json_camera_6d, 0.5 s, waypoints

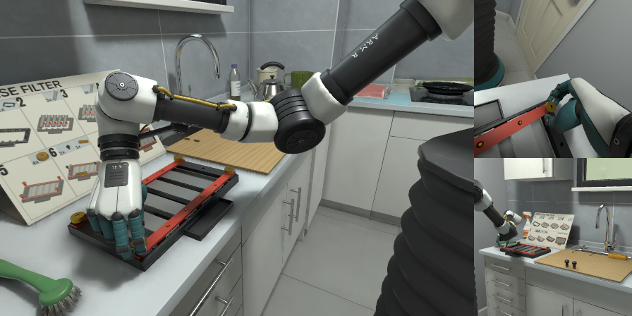R -167 139 448, 1 90 43, 17 43 -89, 27, tips 15 26 124, 24 68 125, 6 68 125, -10 40 66, -21 39 59. Base. Camera 359, -2 -90 -43
{"arm": {"position": [-0.167, 0.139, 0.448], "rotation": [0.985, -0.086, 0.152, 0.174, 0.426, -0.888], "gripper": 0.027, "thumb": [0.015, 0.026, 0.124], "index": [0.024, 0.068, 0.125], "middle": [0.006, 0.068, 0.125], "ring": [-0.010, 0.040, 0.066], "little": [-0.021, 0.039, 0.059]}, "base": [0.000, 0.000, 0.000]}

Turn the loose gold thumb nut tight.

{"arm": {"position": [-0.166, 0.137, 0.446], "rotation": [0.902, -0.201, 0.382, 0.431, 0.375, -0.821], "gripper": 0.026, "thumb": [0.014, 0.026, 0.124], "index": [0.024, 0.067, 0.125], "middle": [0.006, 0.067, 0.125], "ring": [-0.010, 0.040, 0.066], "little": [-0.021, 0.039, 0.059]}, "base": [0.000, 0.000, 0.000]}
